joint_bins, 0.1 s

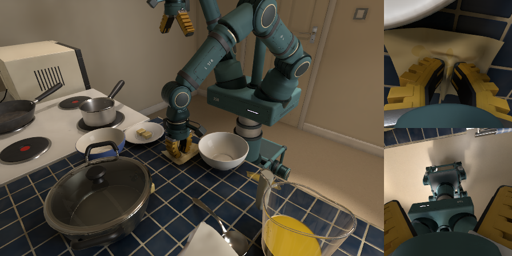R joints -20 12 7 97 -19 81 32, 455 -93 334, 0 0 -100, 0 -100 0, 87. L joints -18 55 -14 82 -11 48 106, 633 90 13, 1 0 -100, 100 0 1, 12. Torso joints 117. Camera 1022 540 456, -61 -61 -51, -70 72 -2

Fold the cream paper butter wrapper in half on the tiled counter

128 128 128 128 128 128 128 254 125 123 127 139 127 122 130 57 128
